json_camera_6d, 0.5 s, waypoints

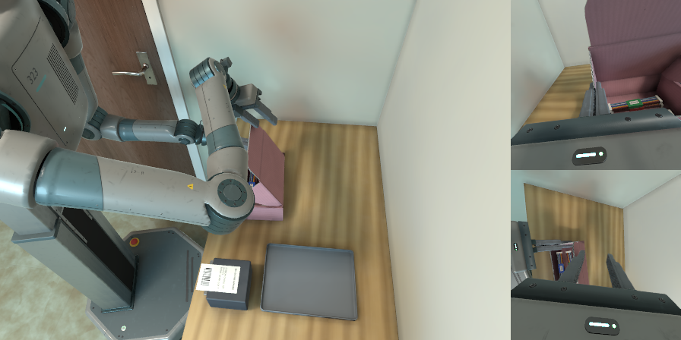R 28 -145 1032, 55 32 77, 82 -5 -57, 54. L 17 -79 1199, 97 20 14, -7 79 -61, 2. Base. Camera 1794, -5 -62 -78
{"right": {"position": [0.028, -0.145, 1.032], "rotation": [0.142, -0.947, 0.288, 0.821, -0.050, -0.569], "gripper": 0.054}, "left": {"position": [0.017, -0.079, 1.199], "rotation": [0.232, -0.584, -0.778, -0.068, 0.788, -0.612], "gripper": 0.002}, "base": [0.000, 0.000, 0.000]}

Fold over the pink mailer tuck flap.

{"right": {"position": [0.015, -0.145, 1.043], "rotation": [0.024, -0.926, 0.377, 0.853, -0.178, -0.491], "gripper": 0.054}, "left": {"position": [0.018, -0.079, 1.197], "rotation": [0.227, -0.581, -0.782, -0.064, 0.792, -0.607], "gripper": 0.000}, "base": [0.000, 0.000, 0.000]}
